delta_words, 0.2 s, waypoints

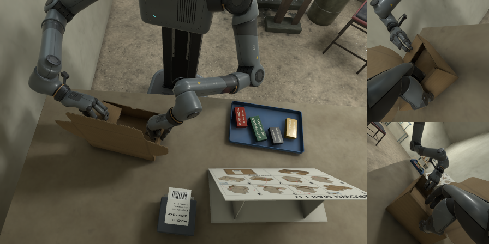R -286 844 411, 28 89 -35, 92 -35 -15, 43, tips 17 18 123, 26 79 124, 6 77 124, -13 40 65. L -54 880 355, -3 95 -33, 99 -2 -16, 4, tips 15 -33 122, 24 -53 123, 6 -54 122, -14 -43 56. Base. Camera 921, 4 90 43, 100 -5 0

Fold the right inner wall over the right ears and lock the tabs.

R right 1 down 8 near 1 tipaway 1 cw 2 tipleft 8 close 3t500501500i500498500m500499499r500500497 L left 1 down 9 tipaway 1 close 3t505476491i499509496m500510496r500500500 B500500500
